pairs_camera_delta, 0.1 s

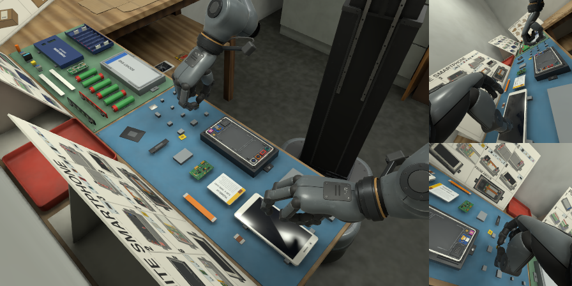R -47 -95 824, 1 67 74, -81 44 -39, 0, tips 17 36 108, 25 55 109, 6 44 71, -13 41 63. L 137 124 602, -33 58 75, 91 39 10, 60, tips 17 -8 124, 27 -84 125, 6 -85 124, -13 -41 67. Camera 604, -1 -67 -74

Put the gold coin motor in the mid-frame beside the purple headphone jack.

R: position x=+26 y=+31 z=-28 rotation rx=-0.1 ry=+0.0 rz=-0.1 thumb thumb_x=+1 thumb_y=+2 thumb_z=-1 index index_x=+0 index_y=-1 index_z=-1 middle middle_x=+0 middle_y=+0 middle_z=+0 ring ring_x=+0 ring_y=+0 ring_z=+0 | L: position x=+0 y=+0 z=+0 grip=+1 thumb thumb_x=+0 thumb_y=+1 thumb_z=+0 index index_x=+0 index_y=+0 index_z=+0 middle middle_x=+0 middle_y=+0 middle_z=+0 ring ring_x=+0 ring_y=+0 ring_z=+0
